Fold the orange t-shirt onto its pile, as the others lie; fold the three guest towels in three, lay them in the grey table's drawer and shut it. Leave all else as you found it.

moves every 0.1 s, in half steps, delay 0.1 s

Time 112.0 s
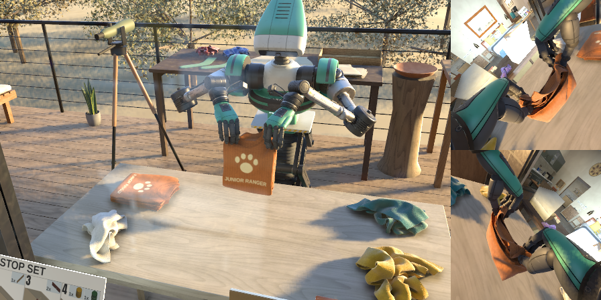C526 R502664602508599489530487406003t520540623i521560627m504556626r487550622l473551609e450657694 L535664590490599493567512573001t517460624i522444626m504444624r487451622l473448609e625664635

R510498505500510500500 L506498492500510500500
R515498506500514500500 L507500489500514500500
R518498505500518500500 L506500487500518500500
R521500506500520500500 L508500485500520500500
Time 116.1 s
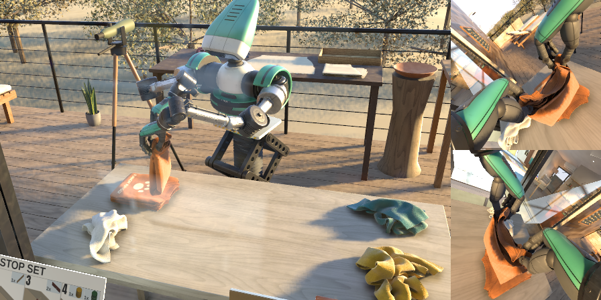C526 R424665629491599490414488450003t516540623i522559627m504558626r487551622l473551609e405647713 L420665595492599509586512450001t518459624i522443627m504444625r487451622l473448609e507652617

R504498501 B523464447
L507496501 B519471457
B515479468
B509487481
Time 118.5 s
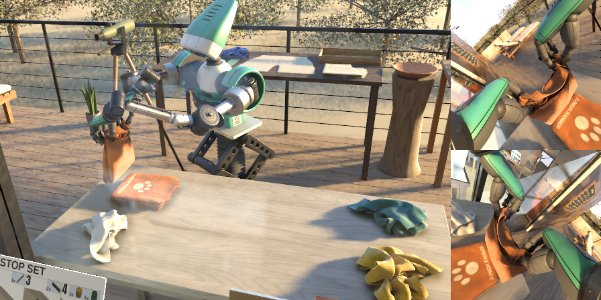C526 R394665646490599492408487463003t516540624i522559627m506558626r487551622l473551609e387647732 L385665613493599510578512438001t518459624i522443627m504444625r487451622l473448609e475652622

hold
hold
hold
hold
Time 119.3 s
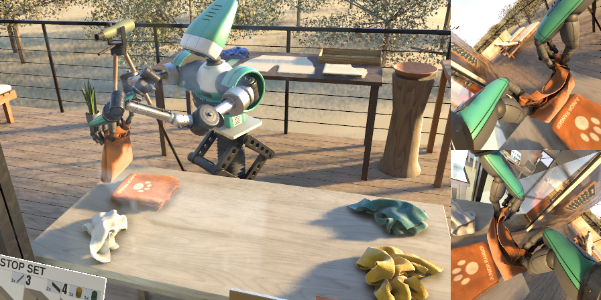C526 R394665646490599492408487463003t516540624i522559627m506558626r487551622l473551609e387647732 L385665613493599510578512438001t518459624i522443627m504444625r487451622l473448609e475652622

hold
hold
hold
hold
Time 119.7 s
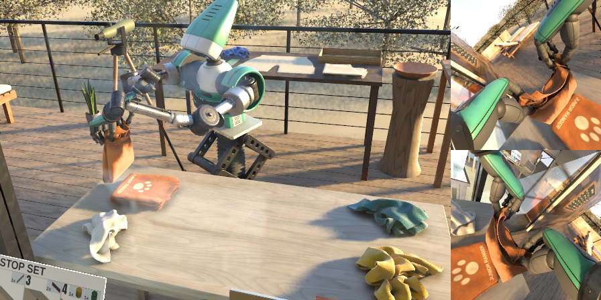C526 R394665646490599492408487463003t516540624i522559627m506558626r487551622l473551609e387647732 L385665613493599510578512438001t518459624i522443627m504444625r487451622l473448609e475652622

hold
hold
hold
hold
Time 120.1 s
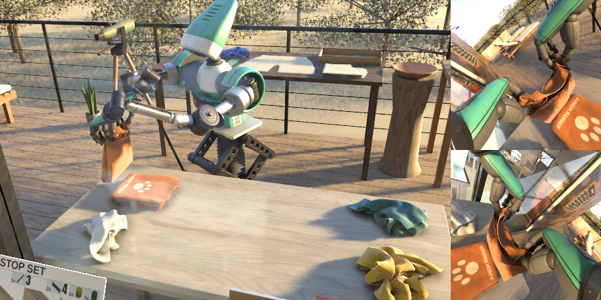C526 R394665646490599492408487463003t516540624i522559627m506558626r487551622l473551609e387647732 L385665613493599510578512438001t518459624i522443627m504444625r487451622l473448609e475652622

hold
hold
hold
hold
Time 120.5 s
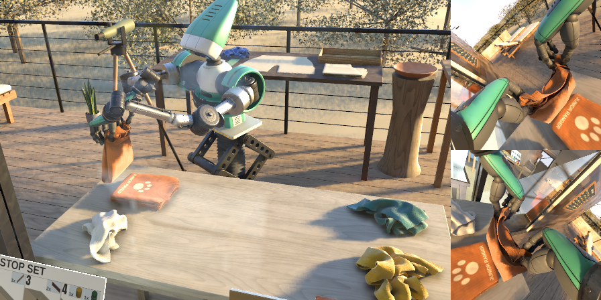C526 R394665646490599492408487463003t516540624i522559627m506558626r487551622l473551609e387647732 L385665613493599510578512438001t518459624i522443627m504444625r487451622l473448609e475652622

hold
hold
hold
hold
hold
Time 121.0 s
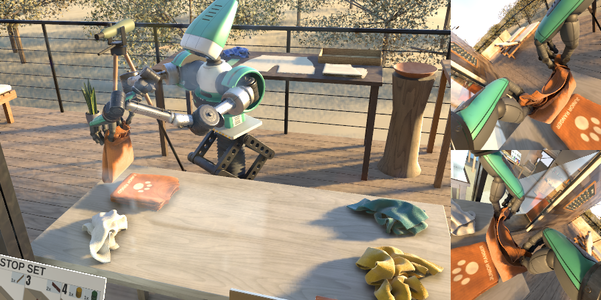C526 R394665646490599492408487463003t516540624i522559627m506558626r487551622l473551609e387647732 L385665613493599510578512438001t518459624i522443627m504444625r487451622l473448609e475652622

hold
hold
hold
hold
hold
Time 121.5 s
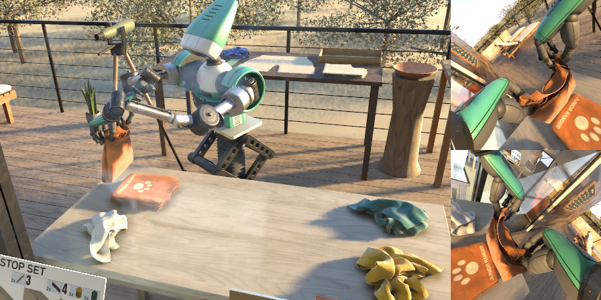C526 R394665646490599492408487463003t516540624i522559627m506558626r487551622l473551609e387647732 L385665613493599510578512438001t518459624i522443627m504444625r487451622l473448609e475652622

hold
R500502500 L497502500
R496508499e496492505 L494506501
R493512500500502500500e496488505 L490512500500502500500
R491514498e497490508 L488514499
R491518498500502500500e498498506 L488516499500502500500
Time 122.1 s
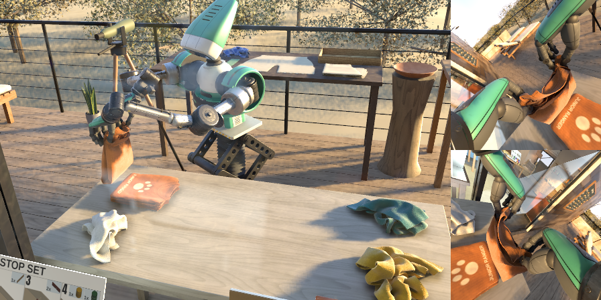C526 R394667646490599492408487463003t516540624i522559627m506558626r487551622l473551609e386646733 L384667613493599510577512438001t518459624i522443627m504444625r487451622l473448609e474652623

R494522498500502500500 L491520498
R495526496500504500500 L491526498500504500500
R495526496500504500500 L492528497
R500530497500504500500 L497530498499504502500
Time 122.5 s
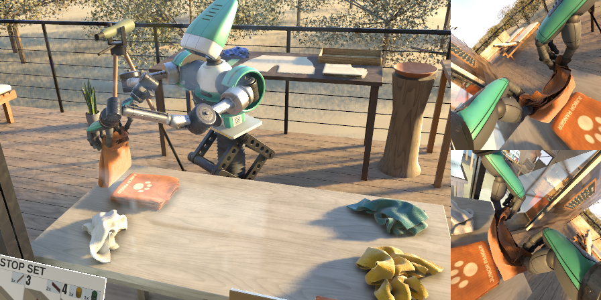C526 R392671645489599492407487465003t516540624i522559627m506558626r487551622l473551609e386647734 L382671613493599511576512436001t518459624i522443627m504444625r487451622l473448609e472652625

R504534498 L501532498
R514534495500502503500 L514534495
R523534493 L523534493500500503500
R530530490500500503500e508496486 L530530490502500504500
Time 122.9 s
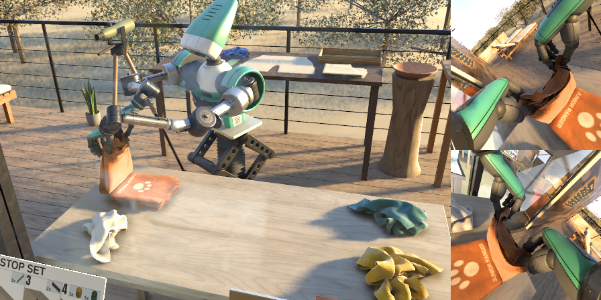C526 R394679644488599492407487467003t516540624i522559627m506558626r487551622l473551609e387651732 L383679612493599510575512435001t518459624i522443627m504444625r487451622l473448609e475658624

R533524490502500504500e508482483 L533524490
R536516490502500504500e513486477 L536518490502500504500
R539516489502500504500e517500475 L539518489
R541514489e518504473 L540516488502502504500
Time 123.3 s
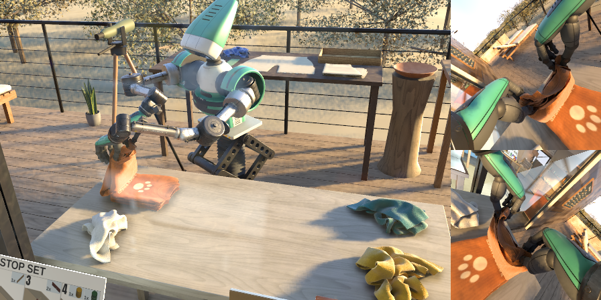C526 R400684642486599493407485467003t516540624i522559627m506558626r487551622l473551609e389649729 L389684610490599511575515435001t518459624i522443627m504444625r487451622l473448609e481664621

R541516489500500503500 L541516489
R540516488500500503500 L541518489502500504500
R537518488502500504500m499485493 L537516488
R536522490 L536520490502500501500
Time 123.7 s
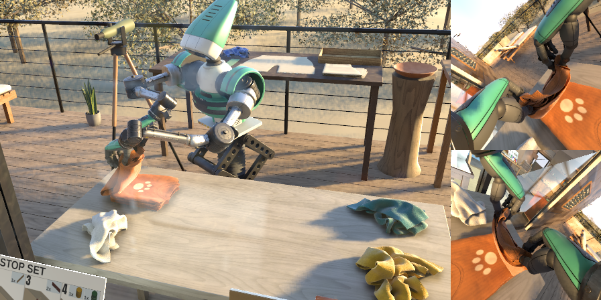C526 R409688639483598494407482466003t516540623i522559627m506558626r487551622l473551609e394651722 L398688607487598512574518435001t518459624i522443627m504444625r487451622l473448609e492671618

R535524491500500503500 L535524491502500501500
R532526492500500503500 L533526490502500504500
R532528492500500503500 L533528490
R532528492500500503500 L532530492500502503500
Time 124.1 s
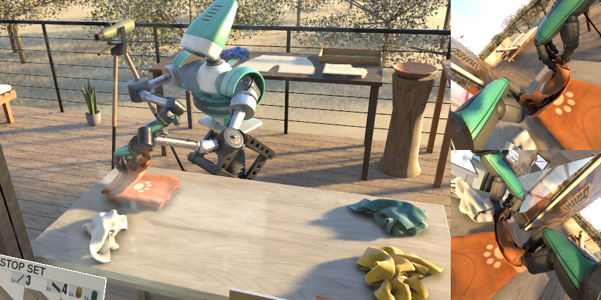C526 R416694637481598495408480466003t515540623i522559627m503558627r487551622l473551609e399654717 L406693605485598513574520435001t518459624i522443627m504444625r487451622l473448609e500676617

R532530492502500504500 L530530493500502503500
R529530492 L530530493503500502500
R529530492500500503500e523508483 L529530492503500502500e533510500
R528532494 L527532491
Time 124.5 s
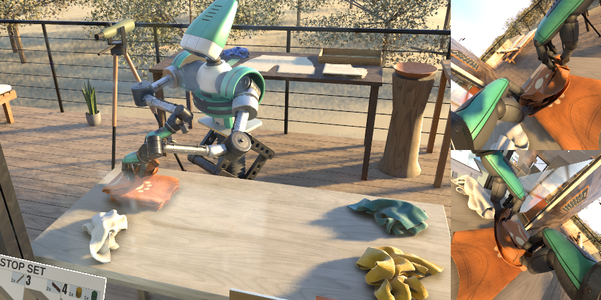C526 R422700635479598496408479466003t515540623i522559627m503558627r487551622l473551609e404656713 L412700603483597514573522435001t518459624i522443627m504444625r487451622l473448609e507679617

R526532495e523520487 L525532494
R525532494502500501500e523526490 L525534494499500502500
R522530494500500503500 L524532496500500503500
R521530496 L521530496
